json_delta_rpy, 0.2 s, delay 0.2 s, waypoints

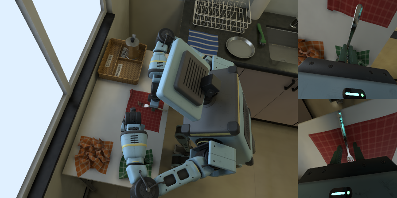R 368 -73 17, 1 -1 -100, 2 100 -1, 34. L 449 158 84, 0 -1 -100, -100 1 0, 6. Base. Camera 369 554 1183, 3 -50 -87, -98 -19 7

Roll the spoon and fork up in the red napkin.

{"right": {"position": {"x": 0.0, "y": 0.0, "z": -2.0}}, "left": {"position": {"x": -0.3, "y": -0.9, "z": 0.1}, "rotation": {"roll": 0.2, "pitch": 0.0, "yaw": -0.6}, "grip": 0.05}, "base": {"forward": 0.0, "left": -0.2, "turn_left": 0.0}}
